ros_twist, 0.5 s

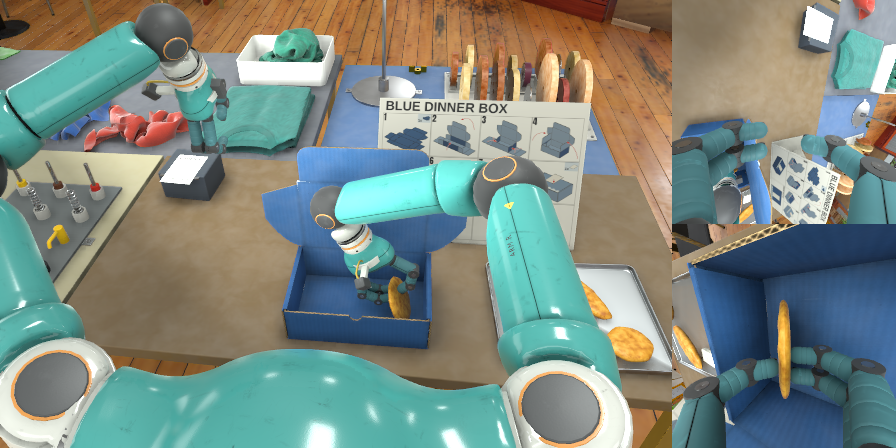R 483 -98 43, -2 -49 -87, 2 87 -49, 8, tips 0 -13 129, 12 13 130, -12 12 130. L 574 210 339, 45 -3 -89, 89 -3 45, 32, tips 0 25 129, 12 -24 131, -12 -24 130. Base. Camera -196 -77 805, 75 10 -65, 9 -99 -5

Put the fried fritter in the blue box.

right_twist: {linear: {x: 0.000, y: 0.041, z: -0.037}, angular: {x: 0.27, y: -0.01, z: 0.00}}
right_gripper: {position: 0.039}
right_thumb: {thumb_x: 0.000, thumb_y: -0.032, thumb_z: 0.004}
right_index: {index_x: 0.000, index_y: 0.029, index_z: 0.001}
right_middle: {middle_x: 0.000, middle_y: 0.030, middle_z: 0.001}
left_twist: {linear: {x: 0.000, y: 0.000, z: 0.000}, angular: {x: 0.00, y: 0.00, z: 0.00}}
left_gripper: {position: 0.032}
left_thumb: {thumb_x: 0.000, thumb_y: 0.000, thumb_z: 0.000}
left_index: {index_x: 0.000, index_y: 0.000, index_z: 0.000}
left_middle: {middle_x: 0.000, middle_y: 0.000, middle_z: 0.000}
cmd_vel: {linear: {x: 0.000, y: 0.000}, angular: {z: 0.000}}
